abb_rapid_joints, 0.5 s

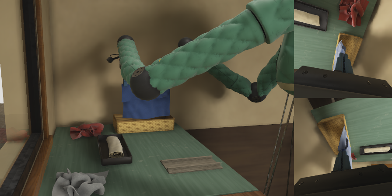R joints 33 27 -32 117 37 -100 -3, 751 -127 285, 39 18 -90, -71 68 -17, 2. L joints 57 20 -50 83 53 -99 -86, 908 49 274, 12 -11 -99, 74 -65 16, 2. Torso joints 824. Base. Camera -19 1178 467, 56 -81 -18, -82 -57 1
T_ROB_R: MoveAbsJ [32.8,27.2,-32.3,117.0,37.2,-100.3,-2.5], vmax, fine, tool0;
T_ROB_R: g_MoveTo 1.7;
T_ROB_L: MoveAbsJ [56.6,19.6,-50.3,83.0,52.8,-99.1,-85.9], vmax, fine, tool0;
T_ROB_L: g_MoveTo 2.4;
Set_torso [824.0];
Set_base [0.0,0.0,0.0];

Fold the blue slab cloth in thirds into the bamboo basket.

T_ROB_R: MoveAbsJ [34.1,28.0,-32.1,113.7,38.1,-100.2,-4.5], vmax, fine, tool0;
T_ROB_R: g_MoveTo 3.2;
T_ROB_L: MoveAbsJ [58.0,16.8,-51.2,78.2,51.7,-97.3,-87.2], vmax, fine, tool0;
T_ROB_L: g_MoveTo 3.6;
